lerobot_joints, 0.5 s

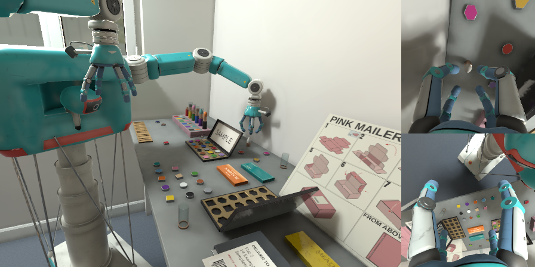R joints 111 26 -63 105 112 -96 16, 289 26 306, 0 0 -100, 0 100 0, 126, tips 0 -73 123, 72 0 123, 0 72 123, -72 0 123. L joints 79 88 -105 64 -63 67 -75, 429 658 87, -1 1 -100, 50 -87 -1, 46, tips 0 30 123, 30 0 123, 0 -30 123, -30 0 123. Torso joints 387. Base. Camera 835 -273 402, -58 75 -33, 78 62 4
{"right_j1.pos": 111.2, "right_j2.pos": 25.5, "right_j3.pos": -62.9, "right_j4.pos": 104.9, "right_j5.pos": 112.4, "right_j6.pos": -95.6, "right_j7.pos": 16.1, "right_grip.pos": 100, "right_thumb_x.pos": 0.0, "right_thumb_y.pos": -72.6, "right_thumb_z.pos": 123.2, "right_index_x.pos": 72.4, "right_index_y.pos": 0.0, "right_index_z.pos": 123.3, "right_middle_x.pos": 0.0, "right_middle_y.pos": 72.4, "right_middle_z.pos": 123.3, "right_ring_x.pos": -72.4, "right_ring_y.pos": 0.0, "right_ring_z.pos": 123.3, "left_j1.pos": 78.7, "left_j2.pos": 87.8, "left_j3.pos": -105.2, "left_j4.pos": 63.9, "left_j5.pos": -63.0, "left_j6.pos": 66.6, "left_j7.pos": -75.5, "left_grip.pos": 37, "left_thumb_x.pos": 0.0, "left_thumb_y.pos": 29.9, "left_thumb_z.pos": 123.2, "left_index_x.pos": 30.1, "left_index_y.pos": 0.0, "left_index_z.pos": 123.2, "left_middle_x.pos": 0.0, "left_middle_y.pos": -29.7, "left_middle_z.pos": 123.0, "left_ring_x.pos": -29.7, "left_ring_y.pos": 0.0, "left_ring_z.pos": 123.2, "t1.pos": 386.6, "forward.pos": 0.0, "left.pos": 0.0, "turn_left.pos": 0.0}

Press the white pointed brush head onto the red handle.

{"right_j1.pos": 111.2, "right_j2.pos": 25.5, "right_j3.pos": -62.9, "right_j4.pos": 105.0, "right_j5.pos": 112.4, "right_j6.pos": -95.5, "right_j7.pos": 16.1, "right_grip.pos": 100, "right_thumb_x.pos": 0.0, "right_thumb_y.pos": -72.5, "right_thumb_z.pos": 123.2, "right_index_x.pos": 72.3, "right_index_y.pos": 0.0, "right_index_z.pos": 123.3, "right_middle_x.pos": 0.0, "right_middle_y.pos": 72.3, "right_middle_z.pos": 123.3, "right_ring_x.pos": -72.3, "right_ring_y.pos": 0.0, "right_ring_z.pos": 123.3, "left_j1.pos": 70.5, "left_j2.pos": 83.0, "left_j3.pos": -104.6, "left_j4.pos": 60.1, "left_j5.pos": -60.3, "left_j6.pos": 59.8, "left_j7.pos": -78.0, "left_grip.pos": 22, "left_thumb_x.pos": 0.0, "left_thumb_y.pos": 19.6, "left_thumb_z.pos": 123.2, "left_index_x.pos": 20.4, "left_index_y.pos": 0.0, "left_index_z.pos": 123.2, "left_middle_x.pos": 0.0, "left_middle_y.pos": -20.2, "left_middle_z.pos": 123.0, "left_ring_x.pos": -20.0, "left_ring_y.pos": 0.0, "left_ring_z.pos": 123.2, "t1.pos": 386.5, "forward.pos": 0.2, "left.pos": 0.0, "turn_left.pos": 0.0}
